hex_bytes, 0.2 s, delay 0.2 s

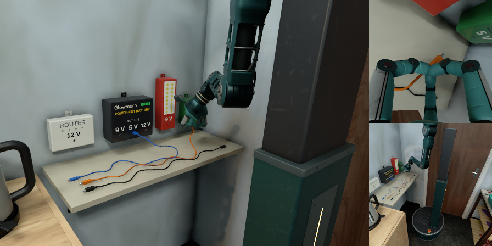R 46 334 1091, -12 81 57, 79 -26 55, 0, tips 0 -9 137, 5 3 134, -9 5 137. Base. Camera 433, 1 29 96, 100 -5 0

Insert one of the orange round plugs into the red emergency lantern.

8917757F88CB891688FF28007F380D80D80080D7F380D80D800800800
